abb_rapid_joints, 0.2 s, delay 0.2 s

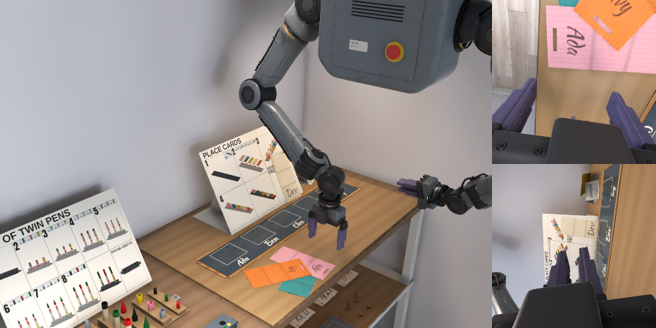R joints 7 31 -66 76 -15 33 84, 280 25 198, 18 97 -16, 21 -20 -96, 16. L joints -7 37 -92 99 19 -61 -105, -12 127 86, 0 0 -100, 2 100 0, 94. Torso joints 786. Base. Camera -1273 -601 1004, 70 58 -42, 65 -76 1
T_ROB_R: MoveAbsJ [7.4,30.6,-66.5,76.3,-15.3,33.1,84.5], vmax, fine, tool0;
T_ROB_R: g_MoveTo 15.6;
T_ROB_L: MoveAbsJ [-7.2,37.3,-92.4,98.8,18.5,-60.6,-105.2], vmax, fine, tool0;
T_ROB_L: g_MoveTo 94.0;
Set_torso [786.1];
Set_base [0.0,0.0,0.0];

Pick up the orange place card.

T_ROB_R: MoveAbsJ [13.7,24.7,-71.9,60.1,-25.8,51.7,88.9], vmax, fine, tool0;
T_ROB_L: MoveAbsJ [-1.9,34.5,-110.0,91.3,24.4,-56.7,-120.0], vmax, fine, tool0;
Set_base [-0.1,0.0,0.0];
